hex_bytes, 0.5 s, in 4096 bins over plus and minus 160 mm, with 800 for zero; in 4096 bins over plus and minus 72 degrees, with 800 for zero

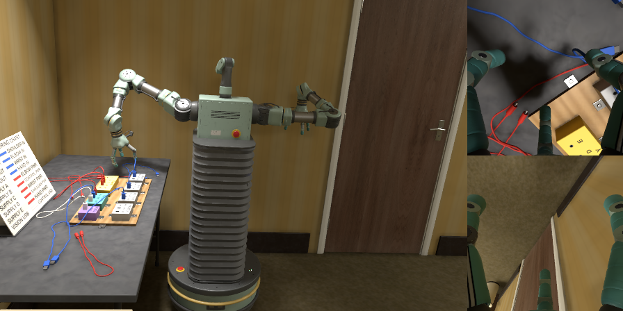R 426 446 2227, 0 100 0, -9 0 100, 142, tips 0 -82 147, 71 41 147, -71 41 147. L -553 623 1960, 17 95 26, 99 -15 -7, 105, tips 0 61 147, 52 -30 146, -52 -30 147. Base. Camera 719, 2 27 96, 100 -7 0

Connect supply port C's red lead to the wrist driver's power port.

80080080080080080000080080080080080080080080080078D7BD99580080080042E800800800800800800800800800800800800
